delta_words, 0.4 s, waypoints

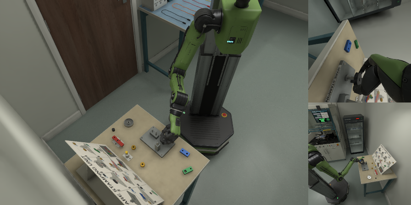R 32 1012 547, -66 71 -26, 35 -1 -94, 21, tips 15 22 124, 16 70 125, 6 46 63, -10 43 56. Camera 1075, -2 79 61, 100 2 0

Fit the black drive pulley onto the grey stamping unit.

R down 4 tipaway 0 close 15t501517496i502485496m500500500r500500500
